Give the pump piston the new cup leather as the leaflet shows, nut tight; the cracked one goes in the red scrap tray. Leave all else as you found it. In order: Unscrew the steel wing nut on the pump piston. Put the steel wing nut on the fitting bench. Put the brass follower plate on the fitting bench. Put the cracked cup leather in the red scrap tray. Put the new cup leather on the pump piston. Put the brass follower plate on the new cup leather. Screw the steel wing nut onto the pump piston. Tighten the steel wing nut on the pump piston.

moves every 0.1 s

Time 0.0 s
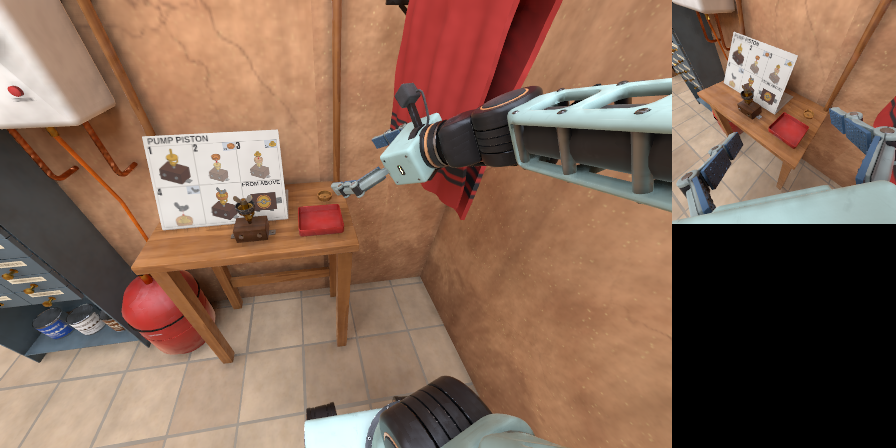C541 R512561367445550566559467574138e548509234

hold
B502502500
B507508500
B514516500
B520523500
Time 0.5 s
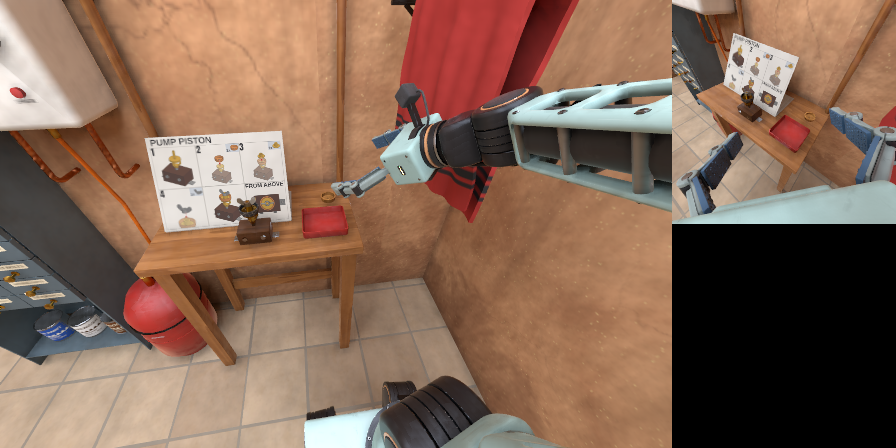C541 R511561367444550566559467574138e549509233

B525528500
B528531501
B529533501
B528532500
B525529500
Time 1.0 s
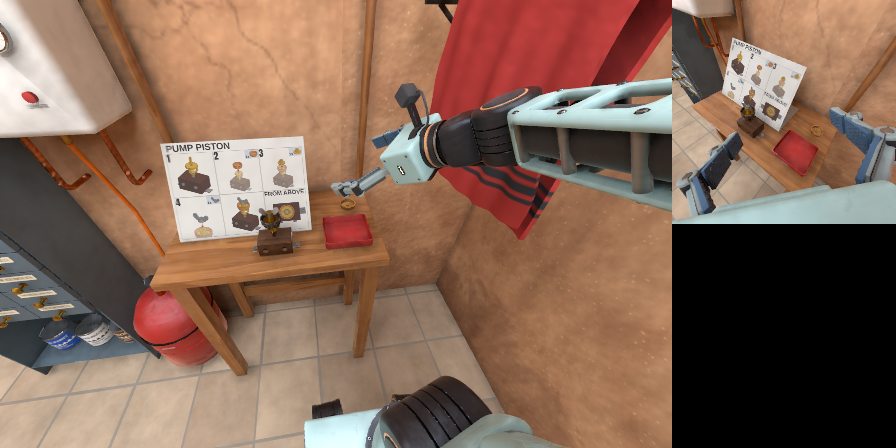C541 R512561367445550566559467574138e549509233

B521524500
B516517500
B509510500
hold
hold
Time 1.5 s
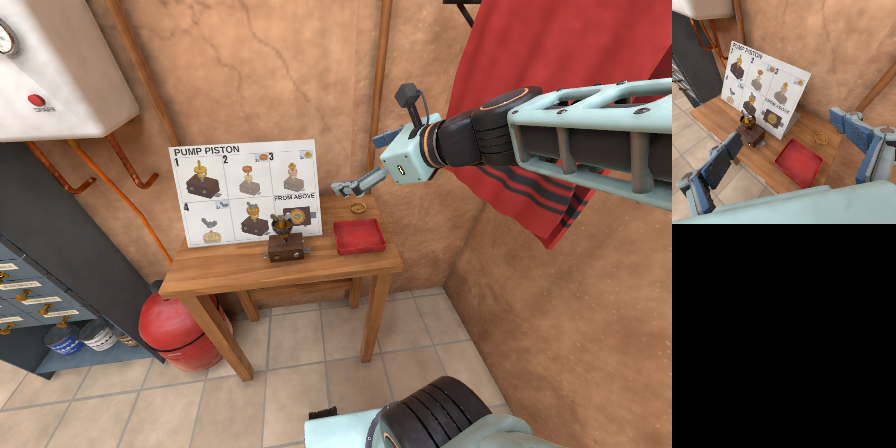C541 R512561367445550566559467574138e548509234

hold
hold
hold
R502502501498498497500
R503505503495497494500
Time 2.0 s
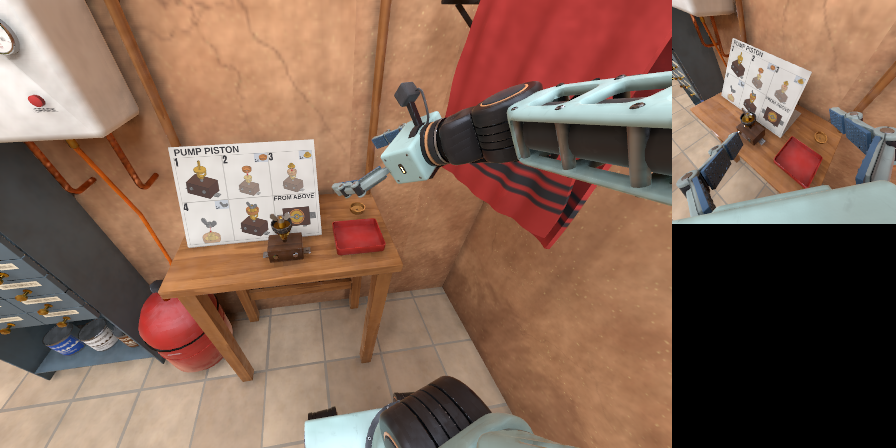C541 R512561367445553565557467575138e547509235

R504509508492495492500
R505513513490493492460
R505517520489491492460
R502519524488490491460
R497520527488490491460
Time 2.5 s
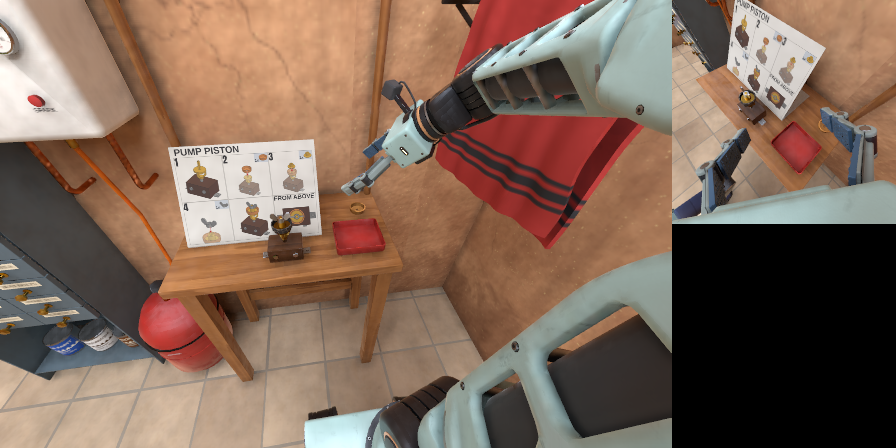C541 R514569376447573543539476589111e537504257

R492520526489490491460
R485518522491490490470
R477515516492490489500
R468512507493491488500
R462510499494491487500
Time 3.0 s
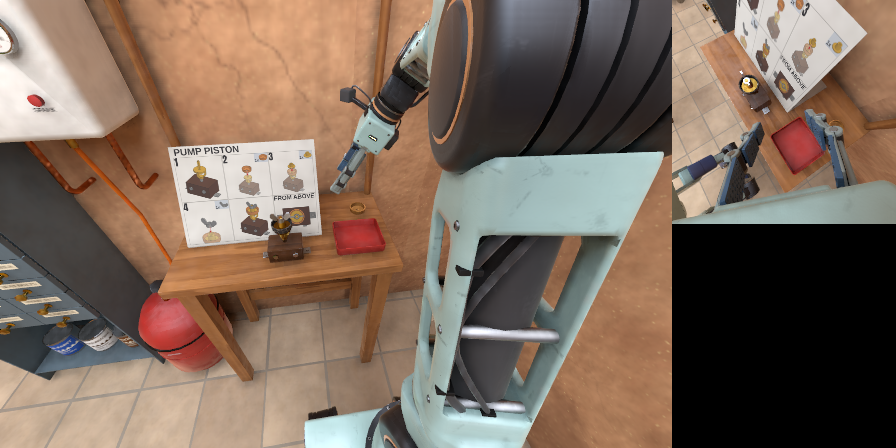C541 R504577385456587522520486597074e524506283

R457508493495491486500
R456508491496492485500
R458509491496491485500
R460510492495491486500
R462511493495491487500
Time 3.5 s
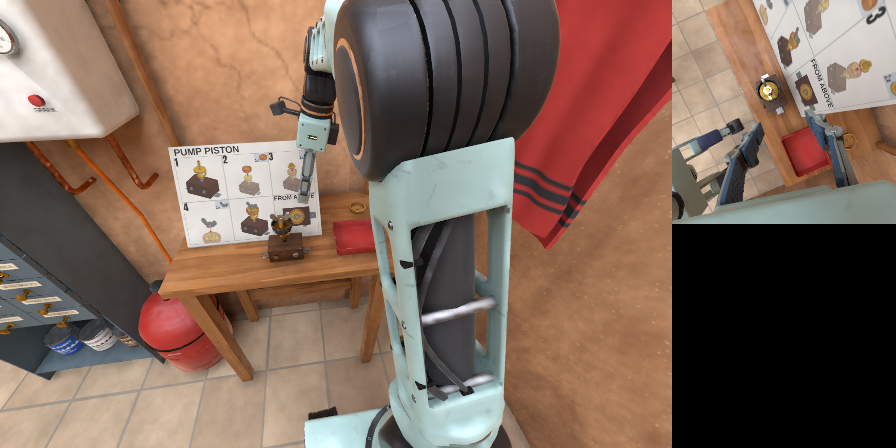C541 R479583380481598507499493600074e513510289

R463511493496491487500
R467509493497492488500
R473508493497494491500
R480505495498496494500
R487503497499497496500
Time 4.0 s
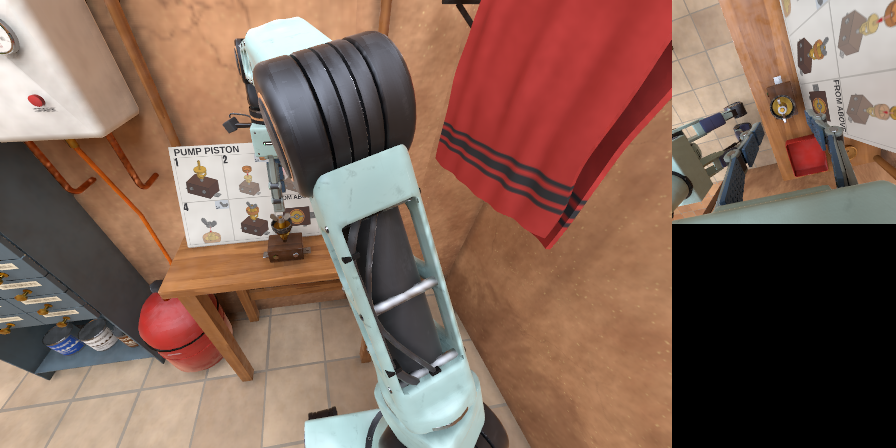C541 R464587377499600500486499599074e500516296

R494502498
R498501499
hold
hold
R500500500500481500500
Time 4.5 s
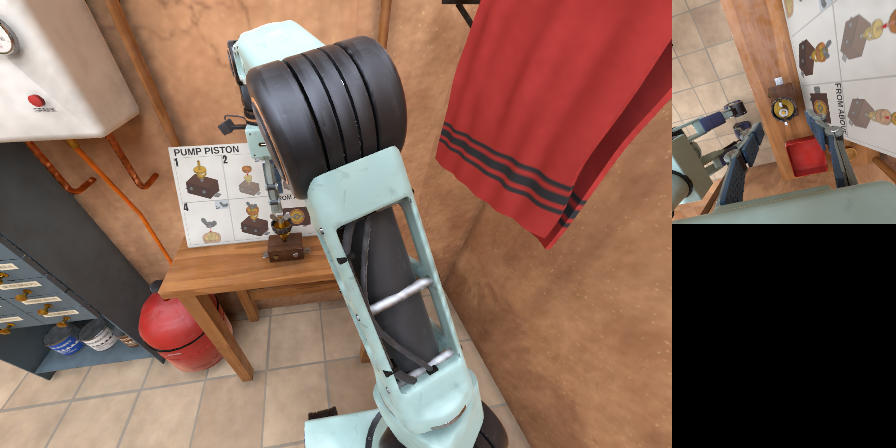C541 R463587377500600500482500598074e499517296

R500500500500462500500
R500500501500455500500
R501500500500454500500e502500502
R500500500499454500500
R500500499499454501500
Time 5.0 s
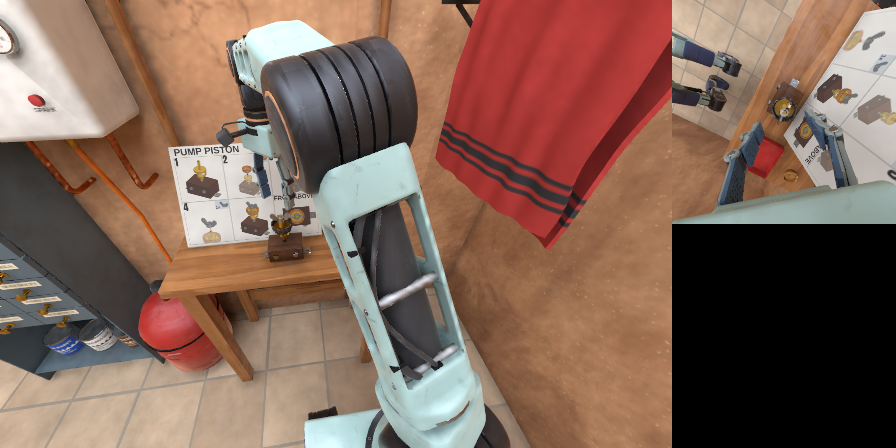C541 R463587377500600500414500551074e501517298

R500500500500454501500
R500500500500457501500
R499501500500470500500
R500504501500485500500
R499508499500490500500
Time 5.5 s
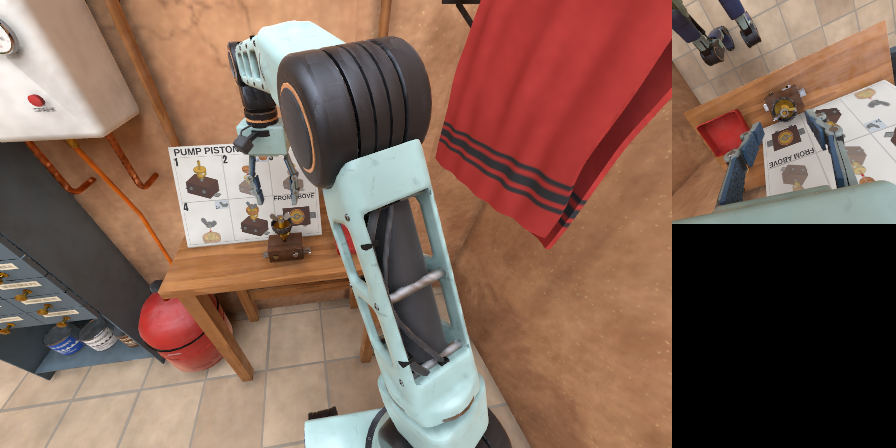C541 R463588377500600500400500498074e503517299

R499512499500489500500
R500518500500491500500
R501523500500493500500
R500521500
R500515500
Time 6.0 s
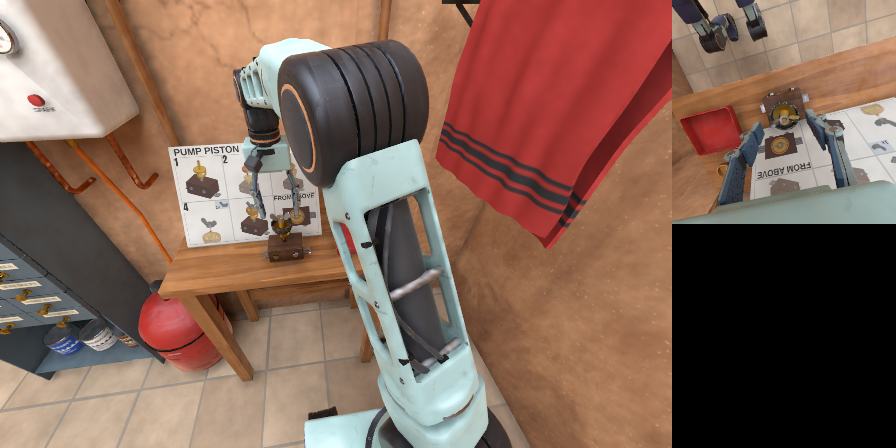C541 R463598377500600500401500485074e503517300

R500509500
R500506499500500500470
R500503500500501500500
R500501500500502500500
hold
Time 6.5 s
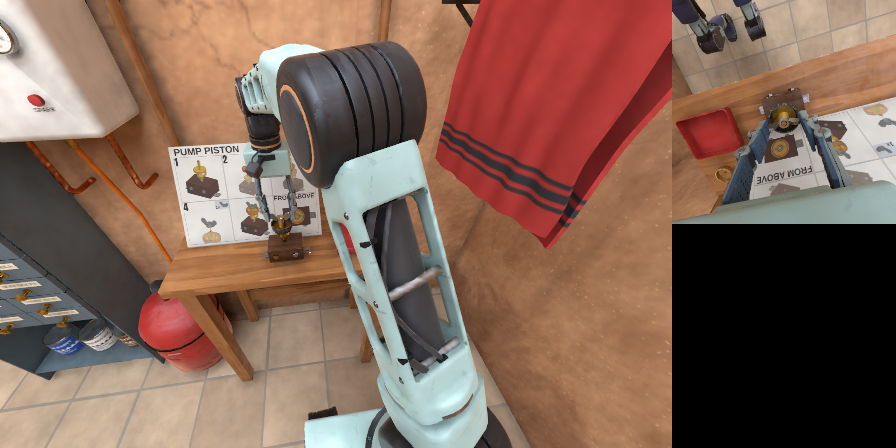C541 R463600377500600500401500487053e503517300

hold
hold
hold
R500500500500479500500
R500500500500458500500
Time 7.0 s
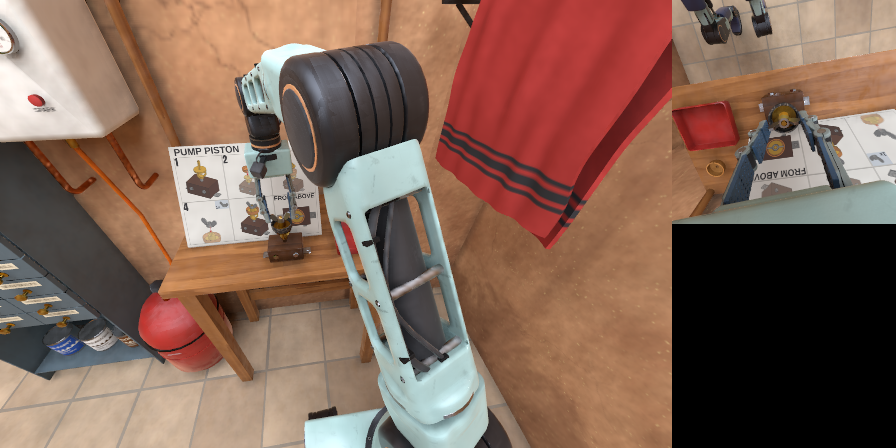C541 R463600377500600500403500475052e503517300

R500499500500449501500
R500499500500449501500
R500499500500449501500
R500499500500449501500
R500499500499450501500
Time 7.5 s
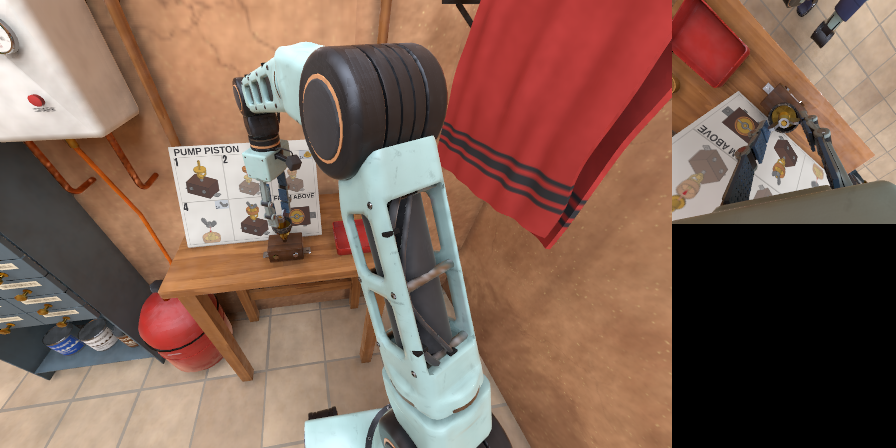C541 R463600377501600500473501404052e507517302

R500499500499449501500
R500499500499449501500
R500499500499449501500
R500499500499449501500
R500499500499448500500
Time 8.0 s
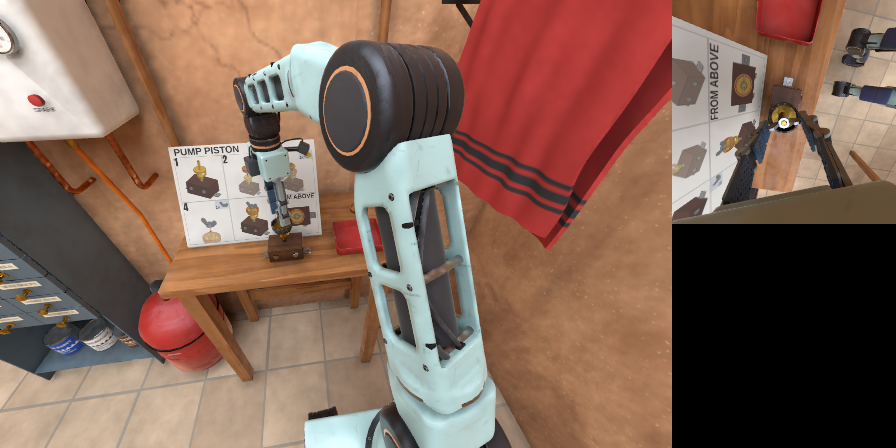C541 R463600377500600501556500417052e511517304

R500499500499449500500e503501504
R500499500499449500500
R500499500499449500500
R500499500500449500500
R500499499500449501500
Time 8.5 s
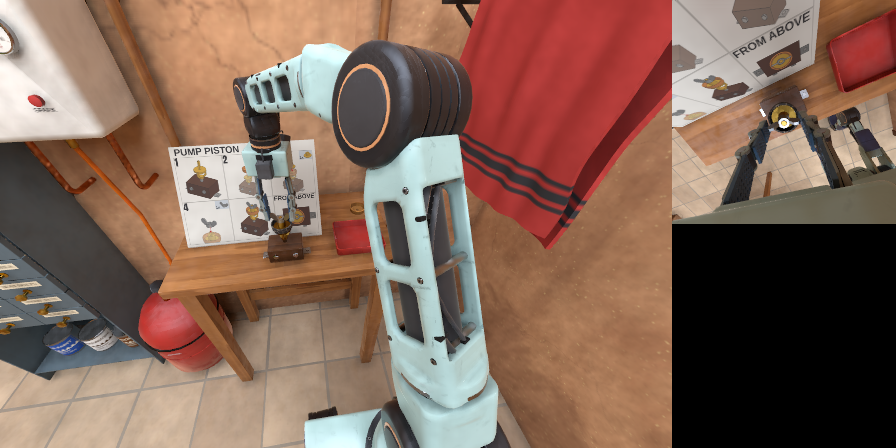C541 R463600377500600500600500507052e514518306

R500499500500452501500
R500499500500466501500
R500499500500482501514
hold
hold
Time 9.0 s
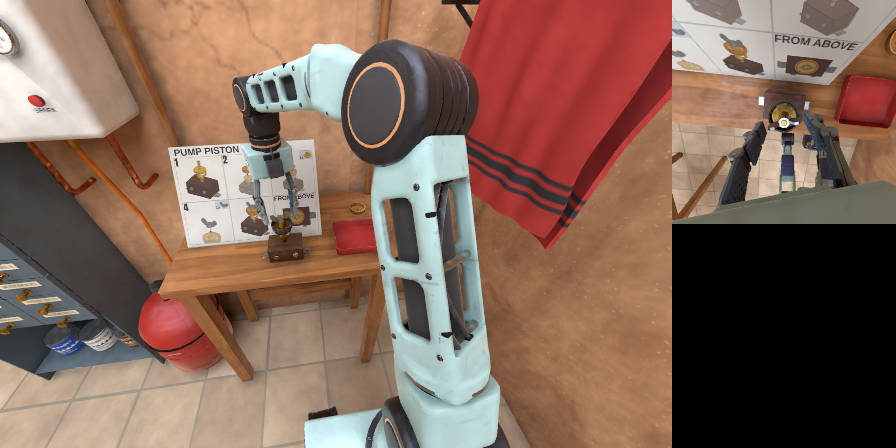C541 R463600377500600500588500548066e516518308

R500501500499500500500
hold
R500500500500500500500
hold
hold
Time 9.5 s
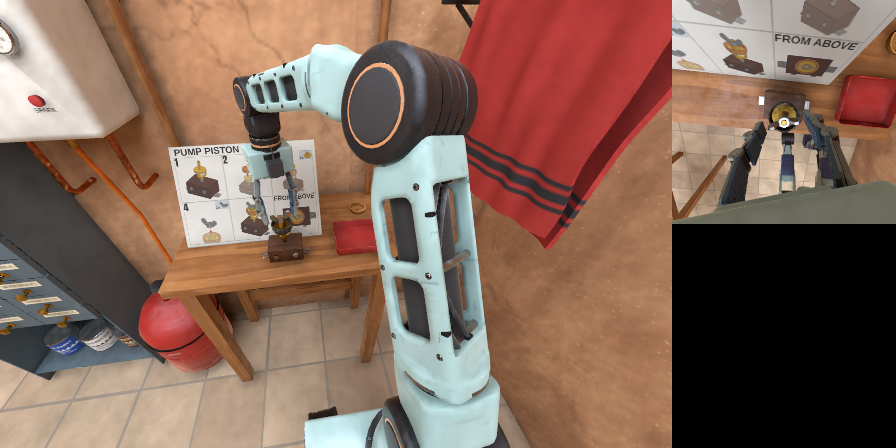C541 R463600377500600500587500549066e516518308

hold
R500501500500523500500
R501501500500546499500
R500501499500555499500
R499500500500555500500
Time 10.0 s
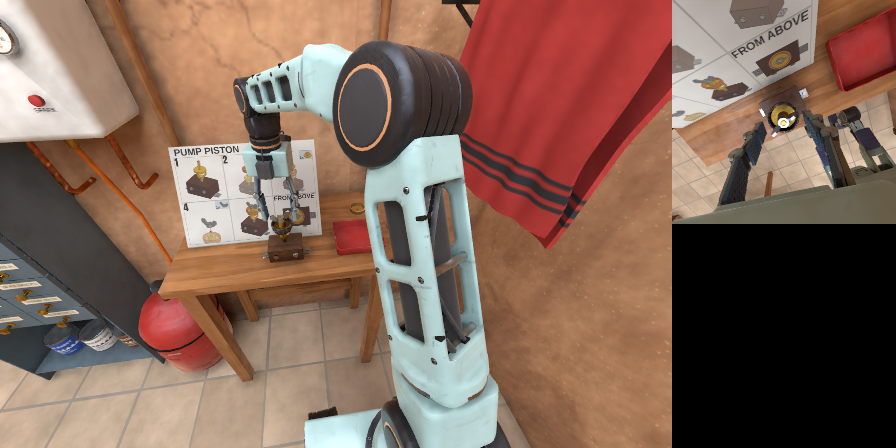C541 R463600377500600500600500497066e514518307

R500500500500556500500
R500500500500556499500
R500500500500555499500
R500499500500555499500
R500499500500555499500
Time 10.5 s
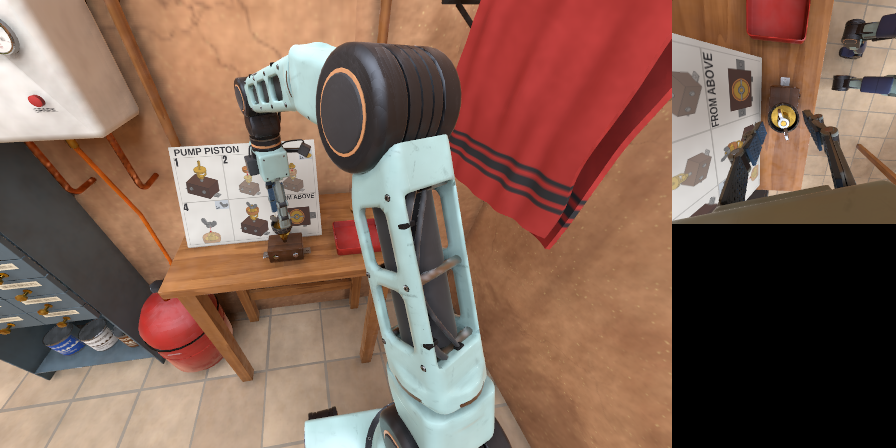C541 R463600377500600500547500412066e510517304

R500500500500555499500
R500500500500556500500
R500500500500556500500
R500500500500556499500
R500501500500555499500
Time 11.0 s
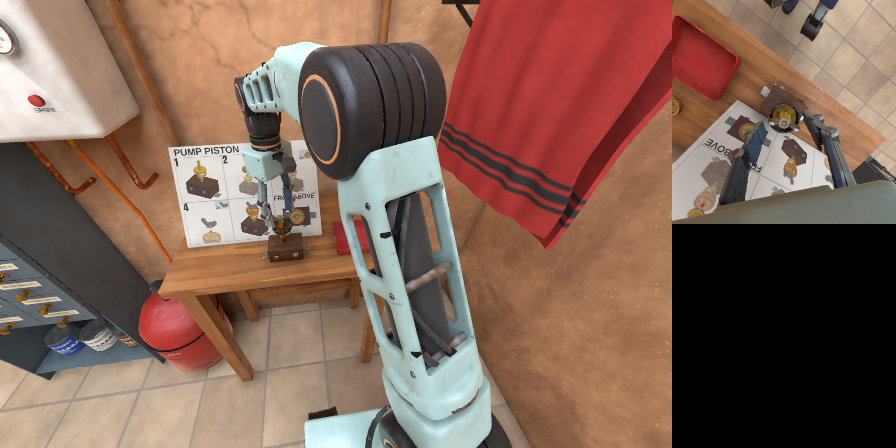C541 R463600377500600500439500421066e507517302

R500500500500554499500e490501494
R500500500500555499500
R499500500500555500500
R500500500500555500500
R501499500500556499500
